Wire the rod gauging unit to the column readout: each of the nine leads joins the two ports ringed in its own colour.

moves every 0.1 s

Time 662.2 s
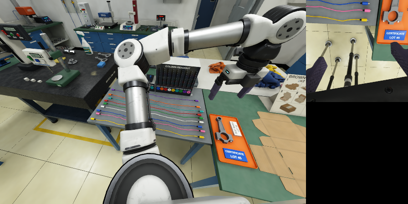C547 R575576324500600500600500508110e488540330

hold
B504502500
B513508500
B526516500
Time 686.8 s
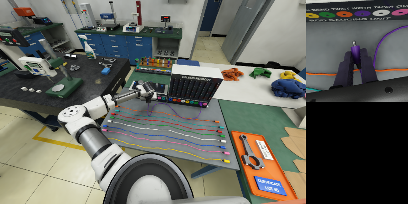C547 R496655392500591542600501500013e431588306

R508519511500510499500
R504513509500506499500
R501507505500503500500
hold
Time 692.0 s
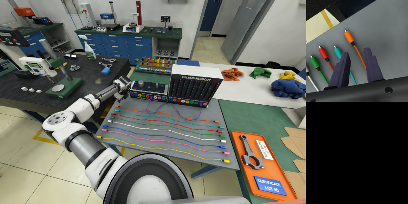C547 R438653392463591519545500589024e425586298

R478528503500486501500
R484524502500491501500
R491516502500495500500
R496508501
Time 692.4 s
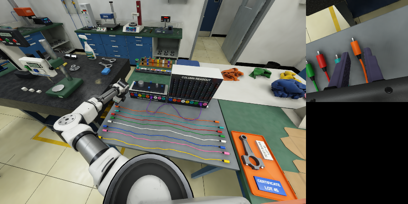C547 R431662393460591513532500595024e427593300

R499502501500499500500
hold
hold
hold
R498503499500497500500
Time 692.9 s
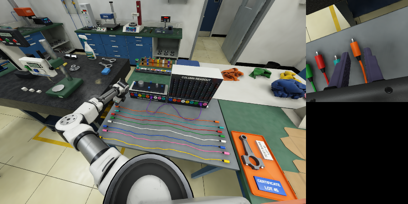C547 R430663393460591512530500595024e427593301

R496507499500494500500
R495514500500493500500e504505505
R494518500500493501500
R496516500500495501500
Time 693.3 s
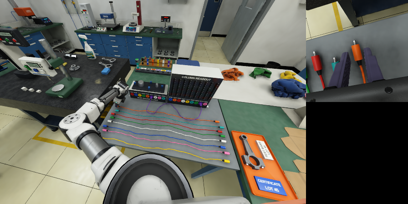C547 R428668393459591508521500598024e429595303

R498512500
R499507500
hold
hold
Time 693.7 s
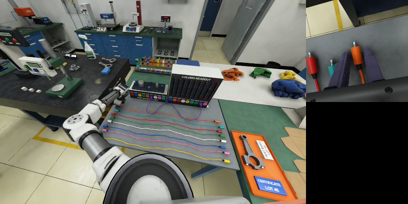C547 R428671393458590508519500598024e430597303

R500500500500500500476
hold
hold
hold
hold
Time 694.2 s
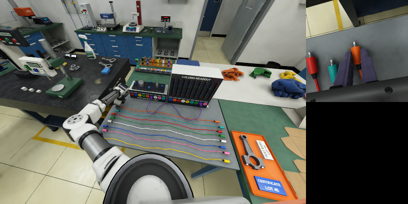C547 R428671393458590508519500598013e430597303

hold
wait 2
R503491500500503500500
R507479501500507499500
R512465503500512499500e492479493
